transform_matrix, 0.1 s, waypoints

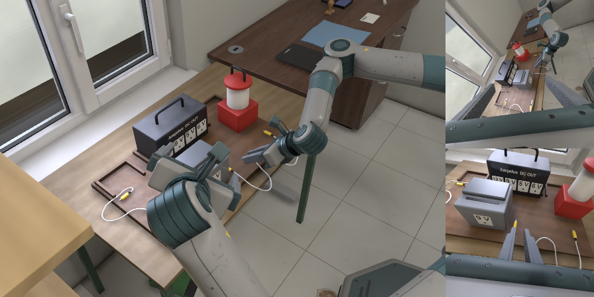R 672 -10 861, 71 -17 -69, -24 -97 -1, 20. L 638 350 1182, 31 -79 -53, -92 -12 -36, 128. Base. Camera 367 818 1741, 31 -65 -69, -91 -42 -2
right matrix: 0.667 -0.239 0.706 0.672 -0.170 -0.971 -0.168 -0.010 0.725 -0.008 -0.688 0.861; gripper: 0.020
left matrix: -0.223 -0.924 0.310 0.638 -0.600 -0.121 -0.791 0.350 0.768 -0.362 -0.528 1.182; gripper: 0.128
base: 0.000 0.000 0.000

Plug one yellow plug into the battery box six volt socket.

right matrix: 0.549 -0.284 0.786 0.697 -0.168 -0.959 -0.230 -0.001 0.819 -0.005 -0.574 0.827
left matrix: -0.224 -0.924 0.311 0.638 -0.600 -0.120 -0.791 0.350 0.768 -0.364 -0.527 1.182
